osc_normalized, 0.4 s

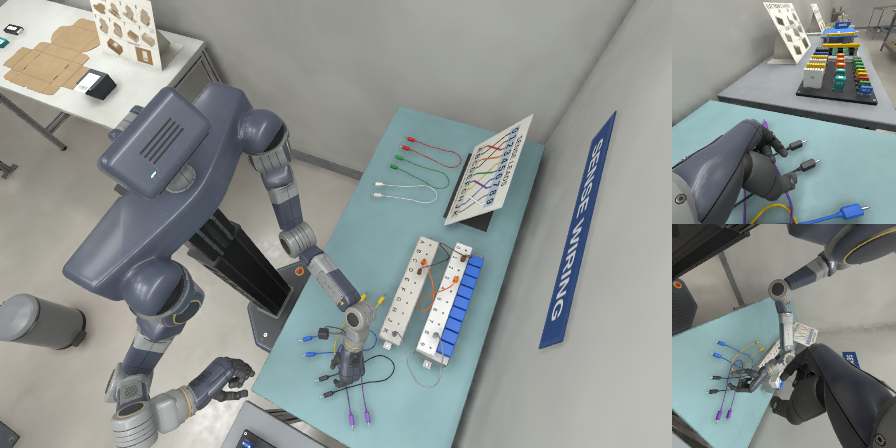R 281 -303 347, 56 10 -82, -18 98 0, 14, tips 15 26 124, 15 68 125, 6 43 74, -10 40 66, -22 39 59. L 414 -198 49, -40 -31 -87, -61 79 0, 14, tips 15 -27 124, 15 -68 126, 6 -43 74, -10 -40 66, -21 -39 60. Base. Camera 574 -204 1222, -29 35 -89, 89 44 -12

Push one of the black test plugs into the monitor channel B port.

[0.000, 0.000, 0.000, 0.000, 0.000, 0.000, 0.71, 0.000, 0.000, 0.000, 0.000, 0.000, 0.000, 0.000, 0.000, 0.000, 0.000, 0.000, 0.000, 0.000, 0.000, 0.000, -0.129, -0.108, -0.073, -0.007, -0.006, 0.078, 0.72, 0.000, 0.000, 0.000, 0.000, 0.000, 0.000, 0.000, 0.000, 0.000, 0.000, 0.000, 0.000, 0.000, 0.000, 0.000, 0.000, 0.000, 0.000]
